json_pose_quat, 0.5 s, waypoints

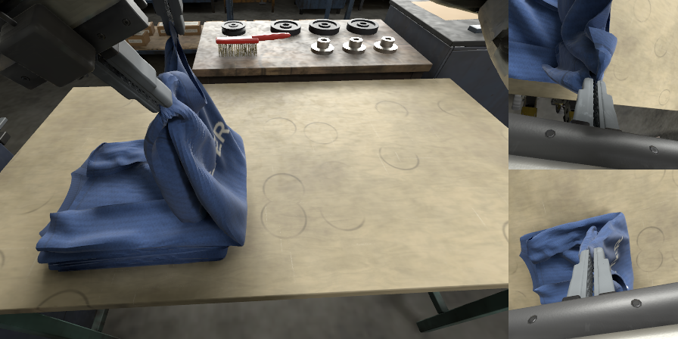R 502 115 1134, 26 2 -97, 8 -100 0, 4. L 338 102 1119, 35 -33 -88, 8 -92 38, 3. Base. Head 0 49. Camera 118 0 1255, 66 0 -75, 0 -100 0
{"right": {"position": [0.502, 0.115, 1.134], "rotation": [0.007, -0.991, -0.039, -0.131], "gripper": 0.004}, "left": {"position": [0.338, 0.102, 1.119], "rotation": [0.182, 0.966, 0.071, 0.170], "gripper": 0.003}, "base": [0.000, 0.000, 0.000], "head": [0.000, 0.850]}

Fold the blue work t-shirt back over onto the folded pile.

{"right": {"position": [0.505, 0.097, 1.134], "rotation": [0.005, -0.991, -0.021, -0.131], "gripper": 0.003}, "left": {"position": [0.341, 0.090, 1.119], "rotation": [0.185, 0.967, 0.052, 0.166], "gripper": 0.001}, "base": [0.000, 0.000, 0.043]}
